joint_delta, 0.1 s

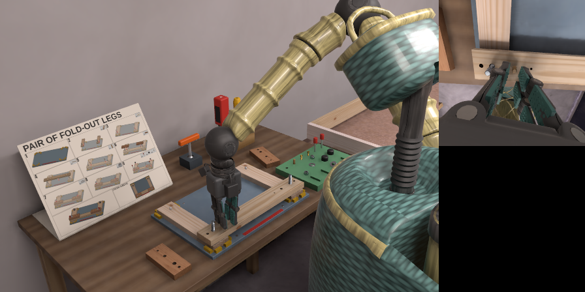R joints 133 11 57 121 121 54 89, 514 106 83, 0 0 -100, -2 -100 0, 19. Torso joints 503. Camera -418 644 862, 77 -44 -46, -52 -85 -5

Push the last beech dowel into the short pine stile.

R506505507497510511493500
